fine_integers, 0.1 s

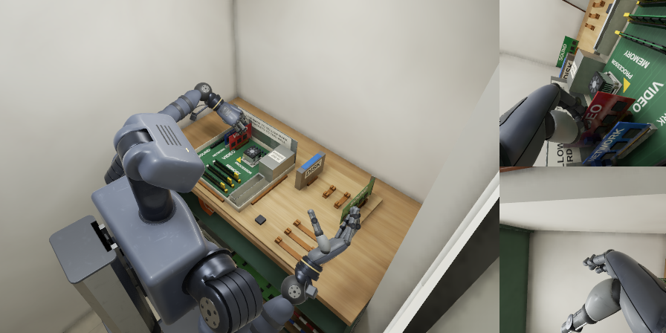R 422 -193 341, 44 58 68, 82 -56 -5, 96, tips 15 -12 123, 21 106 124, 4 106 125, -13 107 122, -28 104 102. L 597 433 113, 49 -12 -86, 0 99 -14, 0, tips 15 -43 123, 24 -53 126, 6 -53 125, -10 -43 56, -22 -42 51. Base. Camera -81 -491 1088, 43 55 -72, 78 -63 -2
42206,-19284,34083,-9004,-4086,-20078,9600,1497,-1205,12306,2110,10568,12423,396,10635,12532,-1254,10671,12162,-2815,10437,10222,59704,43262,11272,-495,26252,-1794,0,1508,-4345,12294,2422,-5308,12561,605,-5304,12492,-980,-4314,5566,-2199,-4172,5108,0,0,0

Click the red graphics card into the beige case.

42209,-19292,34083,-9000,-4081,-20079,9600,1492,-1200,12307,2112,10562,12425,393,10631,12533,-1256,10665,12164,-2816,10434,10224,59656,43284,11085,-495,26255,-1784,0,2321,-9058,8689,1486,-2137,10567,393,-2658,10524,-988,-4333,5532,-2147,-4131,5150,9,0,-2
